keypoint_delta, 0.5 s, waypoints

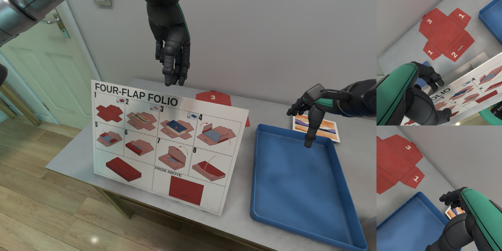R 306 344 316, 0 100 0, 7 0 100, 96, tips 15 -12 123, 21 106 124, 4 106 125, -13 107 122, -28 104 102. L -33 193 319, -14 86 -48, -24 -50 -83, 43, tips 15 -18 124, 24 -76 125, 6 -76 125, -10 -40 66, -22 -39 60. Base. Head 4 38. Camera 1270, -1 73 68, 100 1 0

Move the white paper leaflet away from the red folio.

R501500499500500500500500500t500500500i500500500m500500500r500500500l500500500 L501499499499499496501503504t500501500i500500500m500500500r500500499l500500500 B555540481
